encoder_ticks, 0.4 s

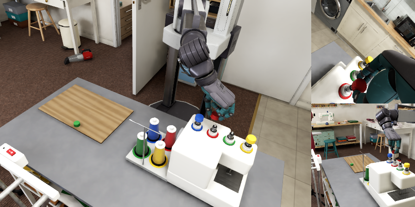R joints -27 96 219 36 -86 -74, 634 419 312, 1 0 -100, -20 98 0, 22, tips 15 27 122, 24 64 123, 6 65 123, -8 29 64, -17 31 56. Torso joints 694. Base. Camera 1201 523 798, -65 -39 -65, -56 82 6
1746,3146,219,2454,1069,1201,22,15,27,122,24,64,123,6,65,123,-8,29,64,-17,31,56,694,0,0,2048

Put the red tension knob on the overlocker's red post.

1738,3125,220,2459,1088,1189,7,16,40,119,23,58,122,6,59,120,-8,29,63,-17,31,57,694,0,0,2048
